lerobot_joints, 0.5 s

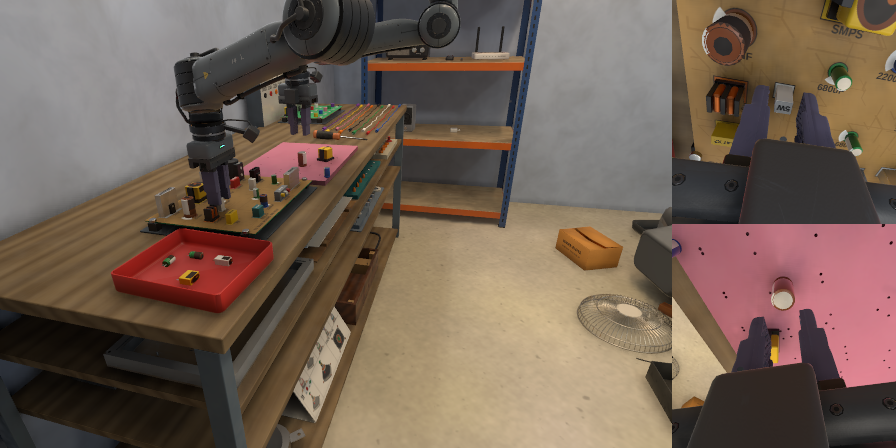R joints -9 4 -15 98 -22 -88 -57, 351 -137 877, 0 -1 -100, 100 8 0, 27. L joints -11 11 -7 90 -40 -74 58, 327 229 816, 0 0 -100, 19 -98 0, 26. Torso joints 626. Base. Camera -276 832 1127, 43 -80 -43, -89 -46 -3
{"right_j1.pos": -8.9, "right_j2.pos": 3.6, "right_j3.pos": -15.5, "right_j4.pos": 97.6, "right_j5.pos": -21.8, "right_j6.pos": -88.0, "right_j7.pos": -56.8, "right_grip.pos": 29, "left_j1.pos": -10.9, "left_j2.pos": 11.4, "left_j3.pos": -6.5, "left_j4.pos": 89.9, "left_j5.pos": -39.9, "left_j6.pos": -74.2, "left_j7.pos": 58.2, "left_grip.pos": 28, "t1.pos": 625.7, "forward.pos": 0.0, "left.pos": 0.0, "turn_left.pos": 0.0}

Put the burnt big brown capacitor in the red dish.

{"right_j1.pos": -7.1, "right_j2.pos": 5.7, "right_j3.pos": -18.2, "right_j4.pos": 90.9, "right_j5.pos": -20.2, "right_j6.pos": -82.0, "right_j7.pos": -55.0, "right_grip.pos": 39, "left_j1.pos": -7.0, "left_j2.pos": 5.9, "left_j3.pos": 8.6, "left_j4.pos": 90.1, "left_j5.pos": -50.3, "left_j6.pos": -80.8, "left_j7.pos": 52.9, "left_grip.pos": 39, "t1.pos": 625.7, "forward.pos": 0.0, "left.pos": 0.0, "turn_left.pos": 0.0}
